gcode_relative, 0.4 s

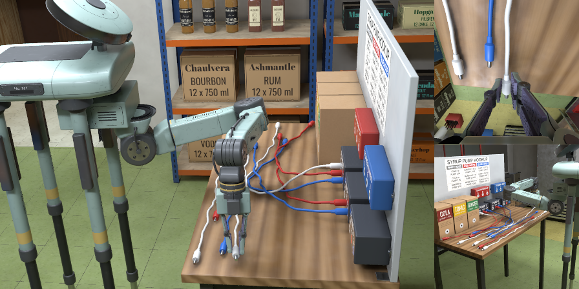R 529 -370 52, 1 -21 -98, 100 4 0, 17. Base. Camera 581 -1542 889, -6 90 -42, 100 5 -5

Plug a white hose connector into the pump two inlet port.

G91 G1 X26.8 Y3.0 Z38.2 A0.2 B0.1 C15.6 S0.0
